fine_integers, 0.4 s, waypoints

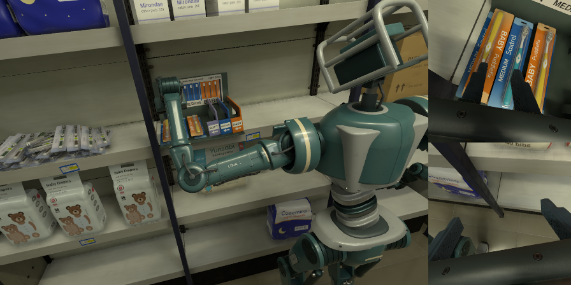R 223 -356 791, 60 23 -77, 35 -94 0, 110. L 369 580 1266, 69 9 -71, 14 -99 0, 34. Base. Camera -514 534 1595, 87 -11 -48, -18 -98 -9
22257,-35617,79130,-27964,-5032,-10185,11000,36902,58014,126580,-28559,-1954,-11677,3390,0,0,0

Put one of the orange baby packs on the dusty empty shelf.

22252,-35580,79115,-27930,-5107,-10353,11000,36895,58039,126540,-28549,-1976,-11661,3390,329,-879,-418
